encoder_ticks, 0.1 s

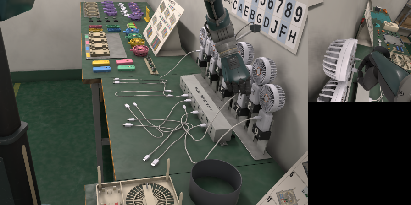R joints 3 99 -55 83 -108 62 -2, 205 -717 996, 21 -36 -91, -96 -26 -12, 0, tips 14 39 107, 19 52 109, 7 45 63, -11 43 56, -22 42 51. Torso joints 878. Base. Camera -737 -603 1470, 84 17 -51, 22 -97 4
2086,3175,1417,2991,824,2756,2021,0,14,39,107,19,52,109,7,45,63,-11,43,56,-22,42,51,878,0,0,2048

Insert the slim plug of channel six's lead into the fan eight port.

2091,3162,1431,2960,823,2766,1997,0,21,64,88,24,30,90,7,45,63,-11,43,56,-22,42,52,879,0,0,2048
